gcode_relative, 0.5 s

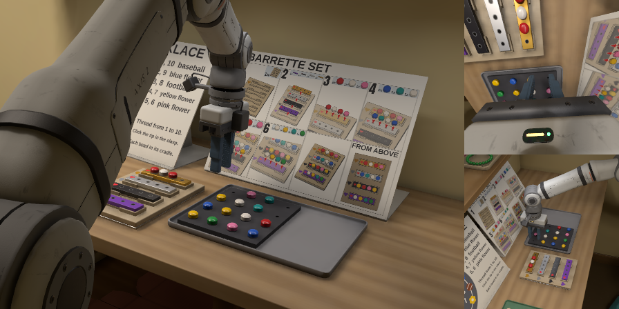R 585 456 73, -1 0 -100, 91 42 -1, 29. Camera -9 -343 419, 58 75 -31, 80 -59 8

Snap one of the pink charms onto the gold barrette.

G91 G1 X36.5 Y-44.2 Z-21.6
